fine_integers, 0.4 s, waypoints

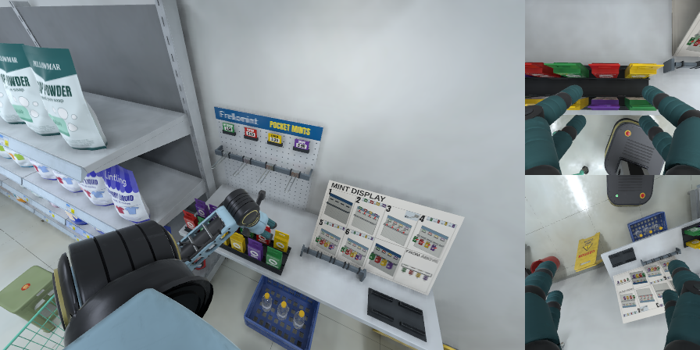R 374 -170 592, 0 0 -100, 0 100 0, 112, tips 19 -66 131, 19 66 131, -19 66 131, -19 -66 131. L 380 345 202, 39 14 -91, 34 -94 0, 61, tips 19 38 131, 19 -39 131, -19 -38 131, -19 38 131. Base. Head 45 40. Camera 112 61 762, 54 54 -64, 71 -71 0
37449,-16980,59237,-36,-31407,-30,11170,1858,-6588,13114,1857,6575,13119,-1857,6575,13119,-1857,-6573,13120,37962,34485,20177,-29600,-5257,-6370,6075,1852,3827,13137,1857,-3868,13123,-1857,-3806,13081,-1857,3843,13080,0,0,0,7862,6971

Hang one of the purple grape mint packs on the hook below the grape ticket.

37483,-16982,59221,-37,-31413,-24,11170,1858,-6583,13117,1857,6567,13123,-1857,6567,13123,-1857,-6567,13123,32989,34070,13626,-30054,-5281,-4772,6074,1857,3849,13138,1857,-3905,13124,-1857,-3844,13082,-1857,3881,13081,1,0,-3,7842,6973
